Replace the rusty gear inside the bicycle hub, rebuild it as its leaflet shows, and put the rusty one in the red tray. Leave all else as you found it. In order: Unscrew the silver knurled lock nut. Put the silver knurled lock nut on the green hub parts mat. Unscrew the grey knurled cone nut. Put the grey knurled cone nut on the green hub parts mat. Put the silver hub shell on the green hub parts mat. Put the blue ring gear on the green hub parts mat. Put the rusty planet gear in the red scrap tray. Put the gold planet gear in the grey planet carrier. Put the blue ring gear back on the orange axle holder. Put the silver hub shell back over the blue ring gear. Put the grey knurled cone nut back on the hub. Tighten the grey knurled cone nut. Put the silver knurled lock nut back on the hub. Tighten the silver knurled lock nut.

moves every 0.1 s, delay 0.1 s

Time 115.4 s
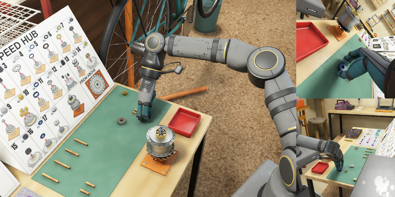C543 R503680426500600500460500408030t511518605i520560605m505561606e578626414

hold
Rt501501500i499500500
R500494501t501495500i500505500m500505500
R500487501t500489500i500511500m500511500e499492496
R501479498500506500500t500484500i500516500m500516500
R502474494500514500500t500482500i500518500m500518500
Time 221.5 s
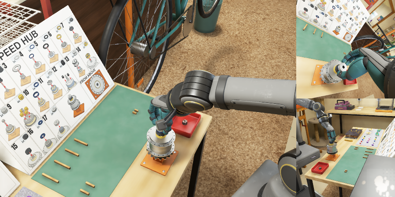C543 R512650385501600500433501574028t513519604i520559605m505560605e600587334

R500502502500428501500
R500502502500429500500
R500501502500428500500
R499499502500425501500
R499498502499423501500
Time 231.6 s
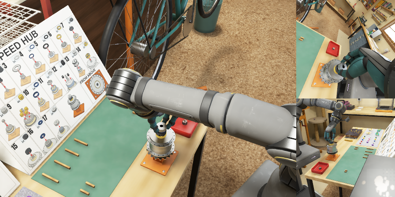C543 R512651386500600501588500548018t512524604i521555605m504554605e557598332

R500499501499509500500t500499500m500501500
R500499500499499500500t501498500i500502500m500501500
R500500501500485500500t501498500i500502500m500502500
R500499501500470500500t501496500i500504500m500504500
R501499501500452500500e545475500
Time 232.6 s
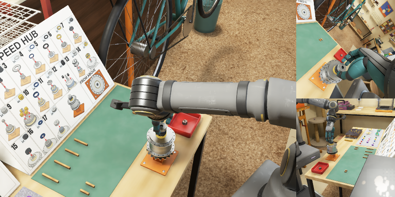C543 R512650386500600500530500595030t512518604i521560606m505560605e582586336

R500500500500434500500
R501498500500427501500e551502492
R501497501500424501500
R500497501500425501500
R500498502500428501500
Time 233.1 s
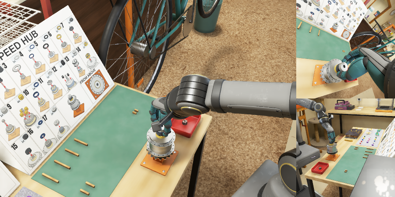C543 R512651385501600499449501586030t512518604i520560606m505560605e597587332

R500500503500430501500
R500501503500430501500
R499501502500429500500
R499500502500426501500
R499499502500423501500
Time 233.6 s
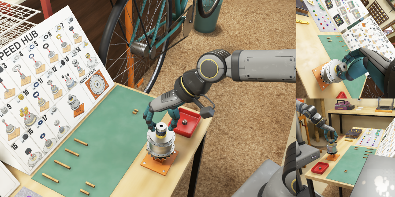C543 R512651386501600500400501493030t512518604i520560606m505560605e601584353

R499498502500421501500
R499498502500421501500
R500499501499421500500
R500500501499424500500t500505500i500495500m500495500
R501500501499431499500i500494500
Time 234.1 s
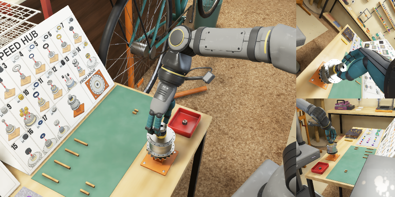C543 R512651386499600501461501408030t512518604i520560606m505560605e575586362

R501500501499444499500t500505500i500494500m500495500
R501499501499465499500t500499500i500494500m500494500
Rt500499500i500499500m500495500
Rt500503499i500497499m500499499
Rt501513497i499493498m500497498
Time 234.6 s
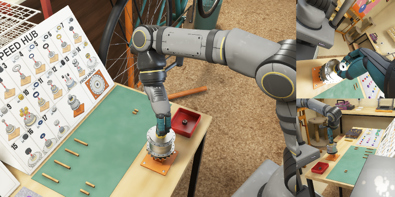C543 R512651386499600500521500402022t513520605i520555606m505553606e565590364

Rt501521494i498489497m500493496
Rt501518495i498490497
Rt501515496i498491497m500493497
R501499501500506500500
R501500501500522500500t501516495
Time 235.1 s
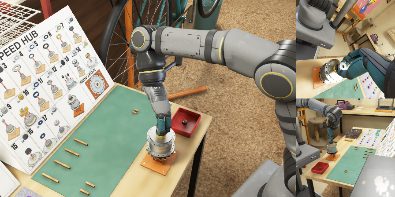C543 R512651386500600500520500402019t513523604i520554606m505553605e565590364

R501500501500541500500i499490497
R500499501500559500500
R500499501500570500500t503517495m500492497
R500499500500576500500t504519494i498489496m500491496
R500499500500578501500t504520493m499490496
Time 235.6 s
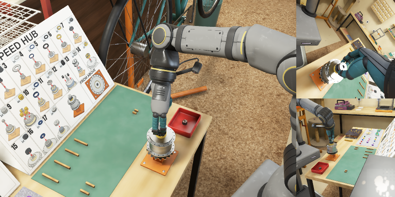C543 R512651386500600501455501411018t511523604i521554606m505554605e581584360

R501500500499578501500
R501500500500577501500t504521493
R501499500500574501500
R500499500500571501500
R500499500500568501500
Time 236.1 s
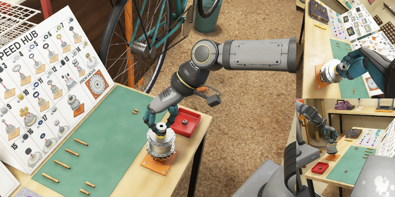C543 R512651386501600500400501498018t511524604i521554605m504554605e605584350

R500499500500568501500
R499499500501570500500
R499500500501574499500
R499500500501577499500t506520493i498488496
R500500501501578499500e450500495
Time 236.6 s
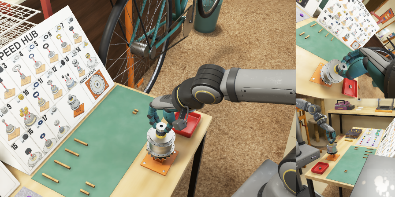C543 R512651386500600499443501582018t511524604i521554605m504554605e597586334

R500500501501570500500
R500500501501557500500e460495532
R499498501501546500500e465498521
R500497501500540500500e463507497
R500498501500547500500
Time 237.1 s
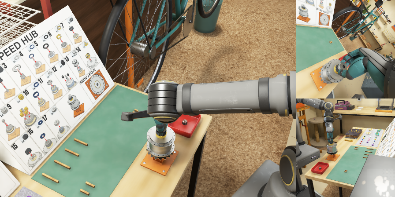C543 R512651386500600500526500597017t512524604i521554605m504553605e580586339

R499499500499558500500
R499500501499563499500
R499500501499558499500t504519493m500491496e442531495
R499500501499543499500t502509497i498494498m500496498
R499499501499527500500t500499500i500501500m500499500
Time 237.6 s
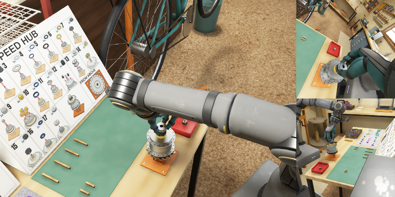C543 R512651386500600501586500551018t513523604i521554605m504553605e557598331

Rm500501500
R500499500499502500500t501498500i500502500m500501500
R500499500499489500500t501498500i500502500m500502500
R500499500499475500500t501497500i500503500m500503500
R500498501500458500500t500497500i500505500m500505500e539478498
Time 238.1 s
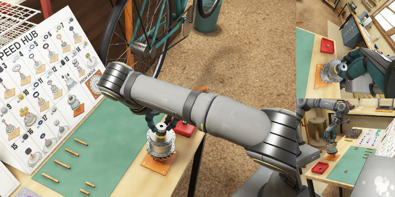C543 R512651386500600500591500541023t513521604i521557605m504556605e557598331

R501498501500441500500i499503500m501505500
R501498501500435500500m501502500
R500501501500437500500e565472522
R500503500500442499500e553486504
R499503500500441499500e547497486
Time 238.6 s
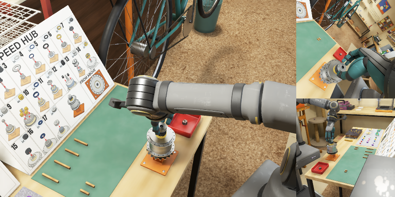C543 R512650386500600500542500591030t513518604i520560605m505561605e576588335

R500500500500435500500
R500498500500428501500e552502490
R501498501500424501500
R500498501500424501500
R500498502500427501500
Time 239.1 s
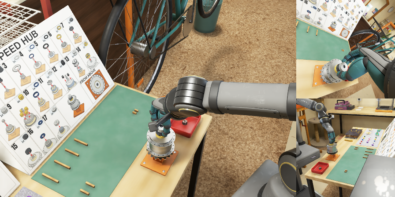C543 R512651385501600500443501582030t513518604i520560605m505560605e600587334

R500499503500430501500
R500500503500430501500
R500501502500429500500
R499500502500426500500
R499499502500424501500
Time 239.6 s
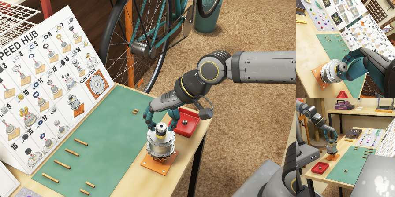C543 R513651386501600500400501497030t513518604i520560605m505560605e602584353

R499498502500422501500
R499498502499421501500
R499499501499421500500
R500499501499423500500t500503501i500496500m500496500
R501500500499429499500t500504501i500495500m500495500
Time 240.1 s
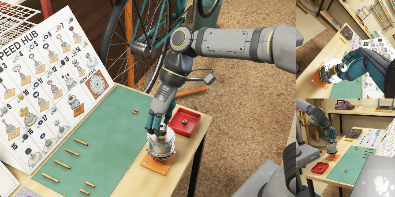C543 R512651386500600501447501415030t513518604i520560605m505560605e581585360

R501500501499440499500t500505500i500494500m500495500
R501500501499461499500t500506500i500494500m500495500
R500499501499480499500t500501500i500496500m500495500
R501499501t500502499i500498499m500499499
Rt500510497i499494498m500496498
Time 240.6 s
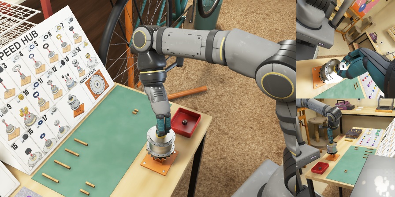C543 R512651386500600500520500402021t513521605i520555606m505554606e565590364

Rt501519494i498490497m500493496
Rt502523492i498488496m500490496
R501499501500511500500t502521493
R501499501500527500500t502521493i498487496
R501499501500548501500i498488496
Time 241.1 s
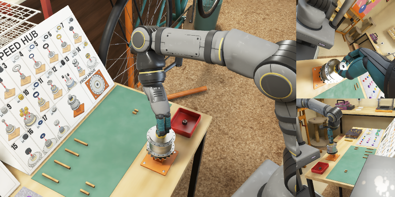C543 R512651386500600500511500401018t512523604i520554605m505553605e566590364

R501499501500563501500t504521493
R501499501500573501500
R501499501499577500500
R501499500499579500500
R501499500499579500500
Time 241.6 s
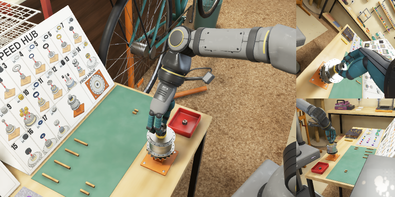C543 R512651386500600501433501426018t511523604i520554605m505553605e583584360

R501499500500577501500
R501499500500574501500t506521493
R501499500501571501500
R500499499501569501500
R500499499501569501500
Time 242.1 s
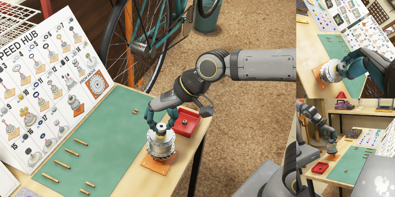C543 R512651386501600499405501531018t511524604i520554605m505554605e605585346

R499499499501571501500
R499500499501575501500
R499500500501577500500t507521493i498487496m499490496e455503478
R499500500501577500500
R499500500501567500500
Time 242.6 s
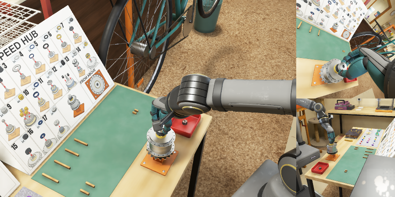C543 R513651386501600499478501598018t512524604i520555605m505553605e592587333

R499499500501554501500
R499498500501544501500e465501511
R499498501501541501500
R499498501500550500500
R498500501500561500500
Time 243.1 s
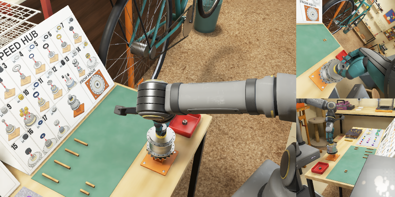C543 R513651386500600501546500589018t513523604i520555606m504553605e576588335

R498500501499562500500
R498501501499555500500t503517494i498489496m500494497
R499500502499538500500t501507499i499496499m500497499
R499500502500523500500t500499500i500501500m500501500
R499499502500509500500t501498500i500501500m500501500
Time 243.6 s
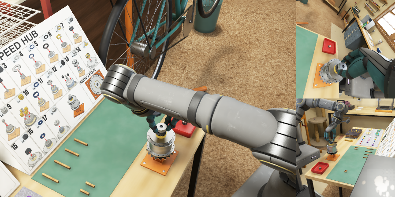C543 R512651386500600500592500539020t512522605i520555606m504554605e555599331

R499500501500499500500t501498500i500502500m500501500
R500500501499485500500t501498500i500502500m500502500e513492500
R500500501500471500500t501496500i500505500m500504500
R501499501500453500500t500497500i500504500m501505500
R501498501500439500500t500498500i500502500e561466511
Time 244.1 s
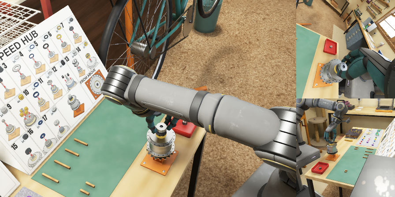C543 R512651386500600500581500559029t513518605i520560606m504559605e561596331

R501498501500436500500m501502500
R500501501500440500500e562472526
R499504500500445499500e549488504
R499503500500442499500e546499484
R500500500500434500500t500501500
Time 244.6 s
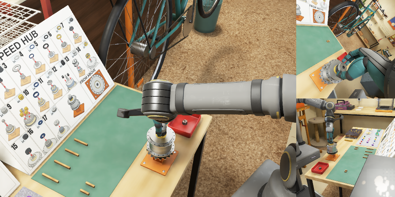C543 R512652386501600500509500600030t513518605i520561606m505561605e585586335

R500497500500427501500
R501497501500424501500
R500498501500425501500
R500499502500428501500
R500500502500430501500
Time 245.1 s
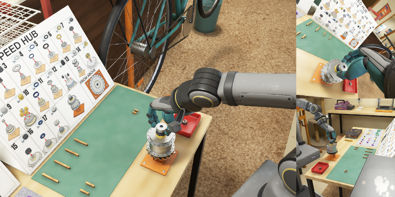C543 R512651385501600500419501558029t513519605i520561606m505561605e603586339

R500500503500431501500
R500501503500429500500
R499500502500426500500
R499499502500424501500
R499498501499422501500
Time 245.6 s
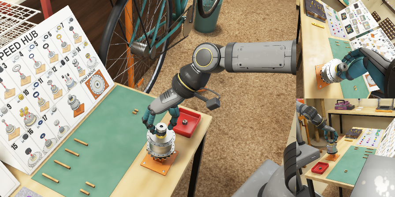C543 R512652386501600501407501463029t513519605i520561606m505561605e598584356

R499498501499422501500
R499499501499421500500
R500499501499424500500t499504500i500494500m500495500
R500500501499431499500t499505500i500493500
R501499501499444499500i500493500m500495500
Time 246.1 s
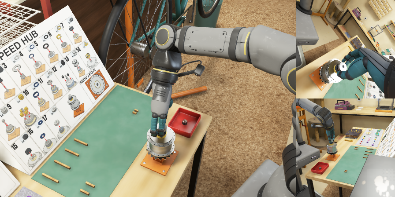C543 R512651386499600501488501401024t513521605i520557606m505557606e570588362

R501499501499465499500t500499500i500493500m500494500
R501499501t500499500i500498499m500495500
Rm500494500
Rt500509498i499493498m500498498
Rt501517496i498489498m500495497
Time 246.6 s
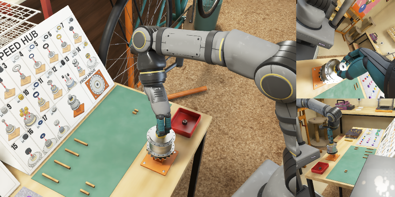C543 R512651386500600500519500402021t513520605i521554606m505553606e565590364

R501500502500501500500t502524492i498486496m500491495
R501500501500514500500t501518495i498488497m500493497
R500500501500531500500t501515495i498489496
R500499501500551500500
R500499501500565500500
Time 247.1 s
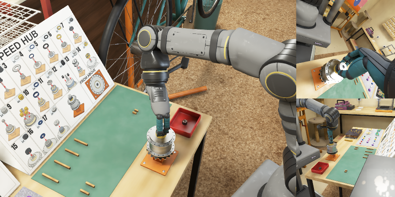C543 R512651386500600500492500400018t511522604i521553606m505553605e569588363

R500499501500573500500t504518495m500492497
R501499501500577500500t504520494i497488496m499491496
R501500501500578501500t504522493i497487496m499490496
R501500501500578501500
R501499501500575501500t505522493
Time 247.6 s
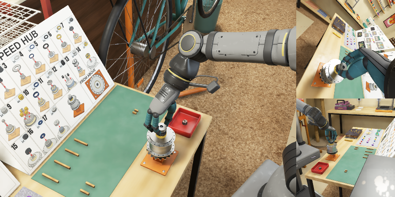C543 R512651386501600500409501458018t511523604i520553606m505553605e596583356

R501499501500572501500
R500499500500569501500
R500499500501568501500
R500500500501568500500
R500500500501571500500
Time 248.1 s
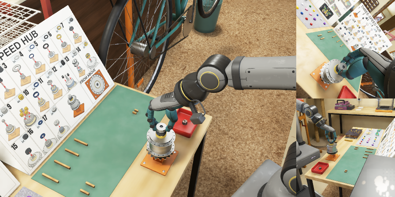C543 R512651386500600499415501553018t512523604i520553606m504553605e604586342

R500500500501574499500
R500500500501577499500e453500488
R500501500501573499500
R500500500501558500500
R500500500501541500500
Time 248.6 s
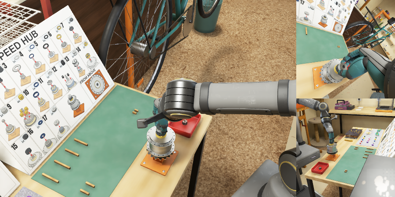C543 R512652386500600500500500600017t512523604i520553606m504553605e588585338

R500499500500528500500e481496535
R499499500500523500500e483498524
R499498500500521500500
R500499500500521500500
R500499500499524500500
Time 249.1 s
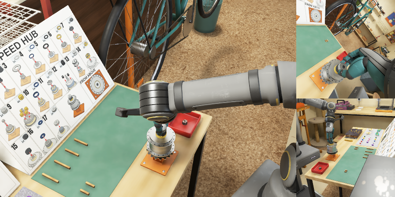C543 R512651386499600501535499594018t512523604i520553606m504554606e580585343

R500499500499539500500
R500499501499555500500t505517494i498487495m500491495e441530469
R499500500499559499500t505515495i498488496m500492496
R499500500499552499500t503511497i498491497m500494497
R499500500499536500500t501504500i499498500m500498500
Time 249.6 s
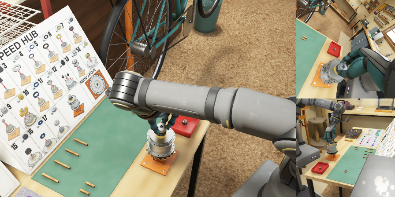C543 R512651386500600500585500552018t511523604i521553606m505554605e560596333

R500500500499522500500t501500500i499501500m500500501
R500499500t502499500i499502500m500501500
Rt502498500i499502500
Rt502498500i500502500m500501499
R500499501500500500500t501495500i500506499m500504499
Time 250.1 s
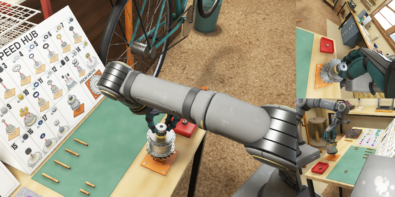C543 R512651386500600500594500535024t512521604i520557607m505557606e555599333

Rt501494500i500509499m500508499
Rt501496500i499506499
R501500501m500503500
Ri500499500e503496505
Rm501499500e505493509
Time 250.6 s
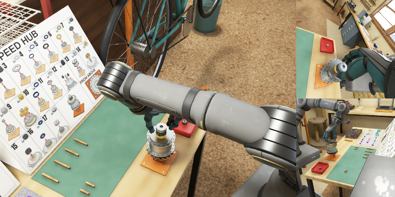C543 R512651386500600500594500535035t513516604i520564605m505564605e555599333

Re507490514
R501496501t500494500i500505500m500505500
R500489501t500489500i500511500m500511500
R500483501500495500500t500484500i500516500m500516500
R501481501500487500500t500486500i500513500m500513500
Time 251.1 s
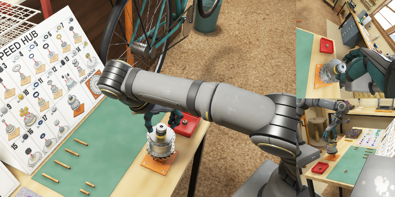C543 R512649386500600500593500536053t513507605i520573606m505572605e557596337

R502479500500474500500m500508500
R505476499500461500500
R507474498500452500500e560470527
R510474497500449500500e569470555
R511477497500448500500e569479585
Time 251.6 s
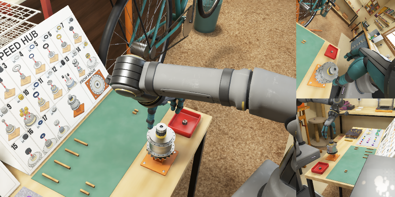C543 R514639385500600500564500577070t513498604i520580606m505580605e575586344

R512479496500447499500e562495600
R513478496500447500500e554511599
R516479495500447501500e549523586
R518481494500449501500
R518487494500457501500
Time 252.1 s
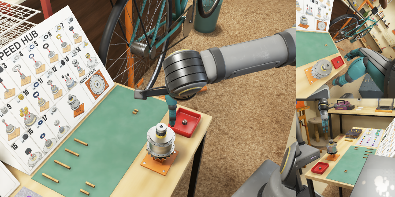C543 R519632383500600500501500600070t513498604i520580606m505580605e595587375

R515492496500467500500
R509497498500480500500
R504499499
hold
hold
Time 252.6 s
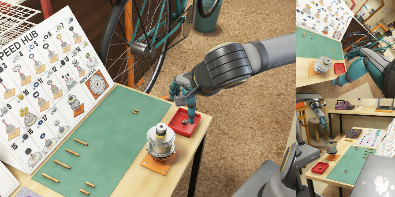C543 R524629381499600501464499593070t513498604i520580606m505580605e606596390

hold
hold
hold
hold
hold
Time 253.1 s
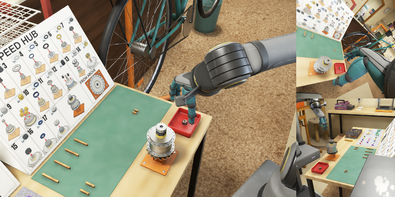C543 R524629381500600500464500593070t513498604i520580606m505580605e606596390

hold
hold
hold
hold
hold
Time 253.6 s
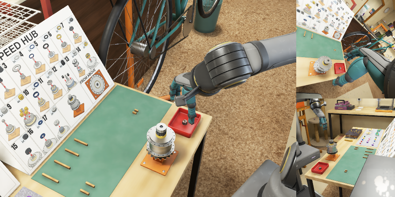C543 R524629381500600500464500593070t513498604i520580606m505580605e606596390

done
